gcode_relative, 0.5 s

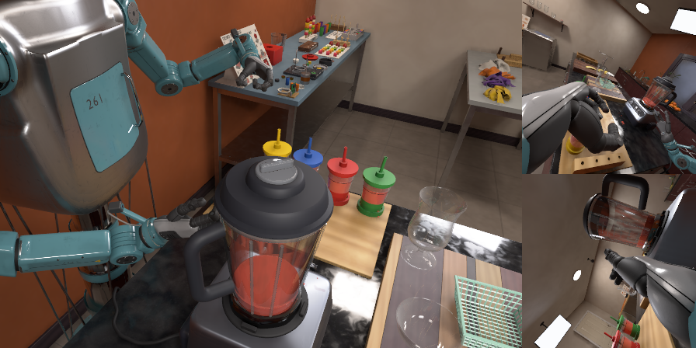R 382 -105 209, 46 73 51, 82 -57 8, 0, tips 65 95 80, 23 80 105, 5 84 111. L 377 297 280, -21 -91 -36, -97 23 0, 15, tips 17 -26 107, 17 -68 108, 7 -44 74. Base. Camera 562 -671 651, -12 82 -56, 98 17 5

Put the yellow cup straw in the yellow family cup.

M2
